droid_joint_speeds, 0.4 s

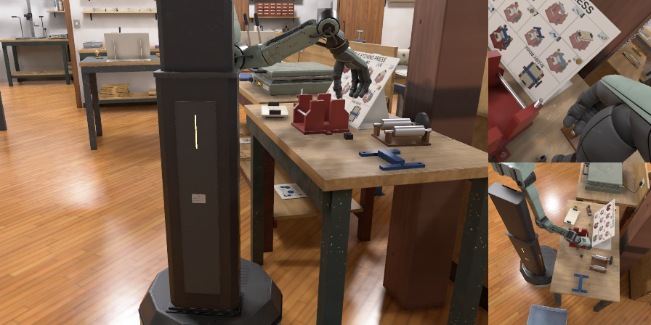R joints 106 9 107 27 -92 -44, 49 -492 1041, -2 3 -100, 58 -81 -3, 44, tips 19 25 149, 27 87 150, 5 88 150, -16 93 146. Torso joints 839. Base. Camera -1507 -285 1300, 94 9 -32, 10 -100 0

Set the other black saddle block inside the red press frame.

[-0.08, -0.24, -0.36, -0.46, 0.95, 0.79, 0.62, 0.000, 0.000, 0.000, 0.000, 0.000, 0.000, 0.000, 0.000, 0.000, 0.000, -0.011, 0.000, 0.000, 0.000, 0.000, 0.000]
